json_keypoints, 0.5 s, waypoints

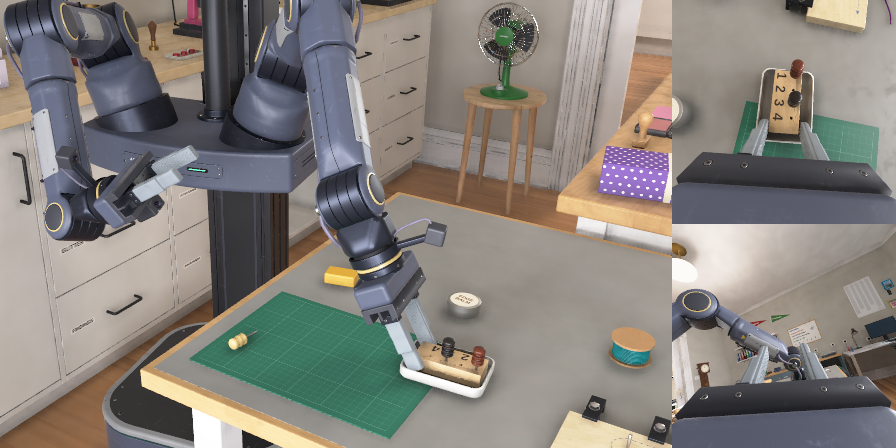R 529 233 1012, 6 86 51, 97 8 -24, 45. L 536 581 805, 4 48 -88, 100 -8 0, 45. Camera 1397 751 1376, -86 -29 -41, -33 94 2
{"right": {"points": [522.2, 130.7, 949.9, 497.9, 230.9, 1019.2, 560.4, 235.8, 1004.0]}, "left": {"points": [530.9, 523.5, 910.6, 568.1, 578.0, 805.3, 503.4, 583.3, 805.2]}}

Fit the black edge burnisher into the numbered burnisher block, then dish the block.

{"right": {"points": [522.3, 130.8, 949.8, 498.1, 231.1, 1019.1, 560.5, 236.0, 1003.8]}, "left": {"points": [531.1, 518.9, 960.6, 568.2, 573.5, 855.2, 503.5, 578.8, 855.1]}}
